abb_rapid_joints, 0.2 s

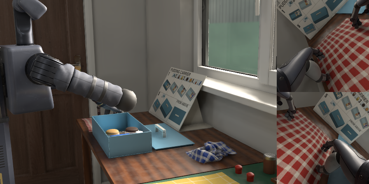R joints 64 16 -91 110 26 -97 99, 463 17 15, 2 0 -100, 99 -12 2, 59, tips 15 10 124, 24 85 125, 6 84 125, -10 40 66, -21 39 59. L joints 39 56 -53 113 46 -58 29, 518 219 15, 1 -1 -100, -92 39 -2, 61, tips 15 -9 124, 24 -84 125, 6 -84 125, -10 -40 66, -21 -39 60. Torso joints 613. Base. Camera -296 -1490 508, 51 84 -19, 85 -52 -3
T_ROB_R: MoveAbsJ [64.0,15.7,-91.2,109.7,26.3,-97.4,98.5], vmax, fine, tool0;
T_ROB_R: g_MoveTo 59.3;
T_ROB_R: Set_thumb [15.2,10.2,123.8];
T_ROB_R: Set_index [23.9,84.6,125.1];
T_ROB_R: Set_middle [6.3,84.4,125.3];
T_ROB_R: Set_ring [-10.3,40.2,65.8];
T_ROB_R: Set_little [-21.2,38.9,59.4];
T_ROB_L: MoveAbsJ [38.6,56.2,-53.4,112.5,45.5,-57.5,28.8], vmax, fine, tool0;
T_ROB_L: g_MoveTo 60.6;
T_ROB_L: Set_thumb [14.7,-8.8,124.1];
T_ROB_L: Set_index [23.7,-84.2,125.4];
T_ROB_L: Set_middle [6.2,-84.5,125.5];
T_ROB_L: Set_ring [-9.7,-40.3,65.7];
T_ROB_L: Set_little [-21.1,-38.9,59.5];
Set_torso [613.4];
Set_base [0.0,0.0,0.0];

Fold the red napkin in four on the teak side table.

T_ROB_R: MoveAbsJ [63.8,15.6,-91.6,109.4,25.9,-97.1,98.5], vmax, fine, tool0;
T_ROB_R: g_MoveTo 60.4;
T_ROB_R: Set_thumb [15.0,9.3,124.8];
T_ROB_R: Set_index [23.9,84.7,125.0];
T_ROB_R: Set_middle [6.2,83.8,125.2];
T_ROB_R: Set_ring [-10.4,39.9,66.1];
T_ROB_R: Set_little [-20.9,38.9,59.5];
T_ROB_L: MoveAbsJ [38.2,56.0,-53.6,112.0,45.3,-56.9,28.7], vmax, fine, tool0;
T_ROB_L: Set_thumb [15.3,-8.8,124.3];
T_ROB_L: Set_index [23.6,-84.4,125.4];
T_ROB_L: Set_middle [6.2,-84.7,125.5];
T_ROB_L: Set_ring [-9.7,-40.3,65.3];
T_ROB_L: Set_little [-20.9,-38.8,59.6];
Set_torso [612.3];
